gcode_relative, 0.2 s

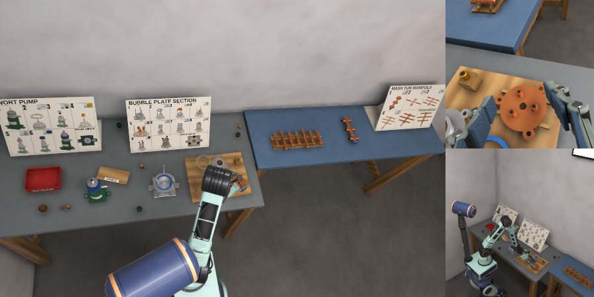R 436 -328 84, 36 -64 -68, -87 -50 1, 71. Base. Camera -142 161 1598, 44 -25 -86, -20 -96 18

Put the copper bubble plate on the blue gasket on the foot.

G91 G1 X0.1 Y0.6 Z-2.3
